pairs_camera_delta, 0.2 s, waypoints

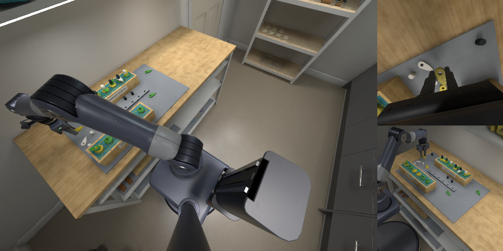R -608 28 665, 0 47 88, -72 -61 32, 25. Base. Camera 674, 0 -47 -88

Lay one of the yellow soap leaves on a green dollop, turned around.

position x=+25 y=+0 z=-15 rotation rx=+0.0 ry=+8.1 rz=+15.0 grip=-5 | base forward=+0 left=+0 turn_left=+0.0
